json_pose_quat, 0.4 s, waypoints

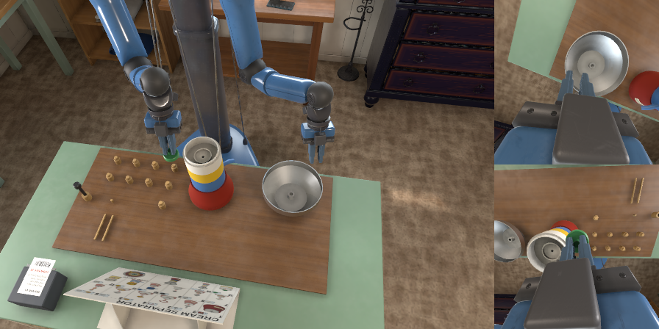R 497 81 330, 29 4 -96, 16 -99 1, 12. L 396 523 233, 33 8 -94, 24 -97 0, 17. Base. Camera 1067 453 1197, -53 -13 -84, -17 98 -4
{"right": {"position": [0.497, 0.081, 0.330], "rotation": [0.009, -0.985, -0.082, -0.149], "gripper": 0.012}, "left": {"position": [0.396, 0.523, 0.233], "rotation": [0.021, -0.977, -0.121, -0.174], "gripper": 0.017}, "base": [0.000, 0.000, 0.000]}

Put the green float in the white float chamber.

{"right": {"position": [0.458, 0.155, 0.310], "rotation": [0.016, -0.981, -0.125, -0.150], "gripper": 0.000}, "left": {"position": [0.396, 0.523, 0.232]}}
